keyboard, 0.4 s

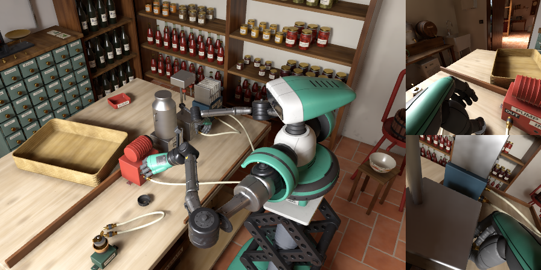R -25 1143 1510, -20 97 13, 61 2 79, 12, tips 11 30 125, 21 57 126, 0 57 126, -13 54 122, -31 54 110. L -210 970 1038, -28 84 47, 94 15 30, 32, tips 15 -23 125, 21 -70 125, 4 -70 125, -12 -70 122, -27 -73 109. Base. Camera 1192, 0 61 79, 100 0 0

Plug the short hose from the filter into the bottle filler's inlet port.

R> d15 s8 x12 index 0 -1 0 B 1 0 0.1
